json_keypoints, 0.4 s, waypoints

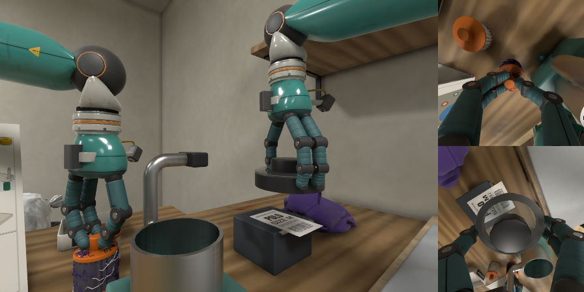R 548 17 1039, 1 -1 -100, -88 -48 -1, 101, tips 0 -61 146, 12 58 146, -12 57 146. L 418 279 953, 0 1 -100, -9 -100 -1, 8, tips 0 13 145, 12 -11 146, -12 -12 146. Base. Head 17 0. Camera 193 27 1083, 95 30 0, 30 -95 0
{"right": {"points": [546.5, 18.7, 1159.1, 601.3, 46.1, 1039.6, 495.0, -11.4, 1038.8], "thumb": [0.0, -60.7, 145.5], "index": [11.5, 57.6, 146.1], "middle": [-11.5, 57.0, 146.2]}, "left": {"points": [417.5, 278.5, 1072.7, 416.9, 265.6, 952.5, 419.3, 293.4, 952.8], "thumb": [0.0, 13.5, 144.9], "index": [11.5, -10.7, 146.4], "middle": [-11.5, -12.4, 146.1]}, "base": [0.0, 0.0, 0.000], "head": [0.303, 0.001]}

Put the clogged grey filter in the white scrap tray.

{"right": {"points": [545.8, 19.1, 1159.1, 594.0, 42.9, 1039.5, 501.0, -7.4, 1038.8], "thumb": [0.0, -33.8, 146.6], "index": [11.5, 33.1, 146.4], "middle": [-11.5, 33.5, 146.5]}, "left": {"points": [440.4, 307.4, 1133.2, 439.9, 298.5, 1013.1, 441.6, 318.4, 1013.3], "thumb": [0.0, 6.5, 141.9], "index": [11.5, -4.7, 144.4], "middle": [-11.5, -7.1, 144.3]}, "base": [0.4, 0.1, 0.000], "head": [0.303, -0.001]}
